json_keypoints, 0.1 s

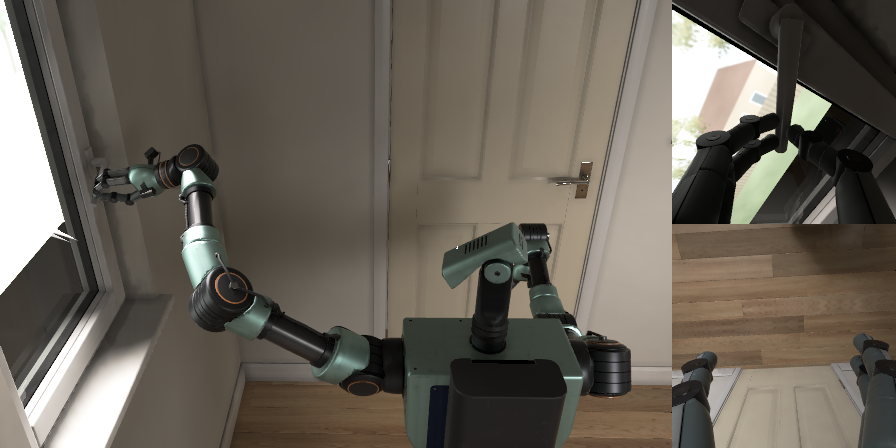R 655 -240 887, 0 0 -100, 0 100 0, 126, tips 0 -75 146, 12 74 147, -12 74 147. L 319 805 1430, 6 95 -30, 45 -30 -84, 6, tips 0 11 145, 12 -12 147, -12 -12 147. Camera -890 227 2039, 87 5 -49, 4 -100 -3
{"right": {"points": [655.4, -240.1, 1007.1, 655.4, -313.0, 887.0, 655.4, -166.9, 887.3], "thumb": [0.0, -74.9, 145.6], "index": [11.5, 73.6, 146.7], "middle": [-11.5, 73.6, 146.7]}, "left": {"points": [312.0, 691.2, 1466.1, 325.2, 801.5, 1419.0, 313.5, 809.2, 1440.8], "thumb": [0.0, 11.1, 145.3], "index": [11.5, -12.0, 146.5], "middle": [-11.5, -11.8, 147.1]}}

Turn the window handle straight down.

{"right": {"points": [656.4, -238.0, 1007.0, 656.3, -311.2, 887.1, 656.3, -165.1, 886.9]}, "left": {"points": [322.3, 697.6, 1445.8, 338.9, 808.2, 1401.1, 327.0, 814.2, 1416.0], "thumb": [0.0, 10.1, 144.3], "index": [11.5, -9.0, 145.5], "middle": [-11.5, -6.8, 145.1]}}
